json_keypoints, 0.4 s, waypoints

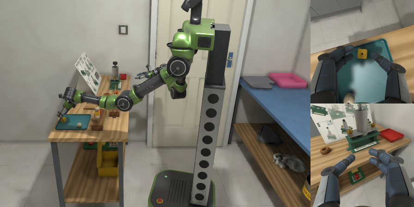R 502 -555 121, 93 -14 -34, -15 -99 0, 32, tips 0 -26 146, 12 24 147, -12 24 147. L 828 137 61, 54 -6 -84, -11 -99 0, 40, tips 0 29 145, 12 -28 147, -12 -28 146. Base. Camera -45 1581 904, 16 -89 -42, -98 -20 4
{"right": {"points": [390.8, -538.3, 162.1, 506.1, -529.3, 120.8, 498.4, -580.8, 121.0], "thumb": [0.0, -25.6, 145.9], "index": [11.5, 23.5, 146.9], "middle": [-11.5, 23.8, 146.6]}, "left": {"points": [764.0, 144.0, 161.5, 825.2, 107.3, 60.5, 831.8, 166.5, 60.6], "thumb": [0.0, 28.8, 145.3], "index": [11.5, -27.9, 146.6], "middle": [-11.5, -27.7, 146.5]}, "base": [0.0, 0.0, 0.000]}

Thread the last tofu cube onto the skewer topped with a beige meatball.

{"right": {"points": [390.9, -538.4, 162.1, 506.2, -529.4, 120.7, 498.5, -581.0, 120.9], "index": [11.5, 23.6, 146.8], "middle": [-11.5, 23.9, 146.6]}, "left": {"points": [763.5, 141.5, 129.0, 825.4, 105.2, 28.3, 832.0, 164.5, 28.7], "thumb": [0.0, 28.9, 145.2], "index": [11.5, -28.0, 146.5], "middle": [-11.5, -27.7, 146.4]}}
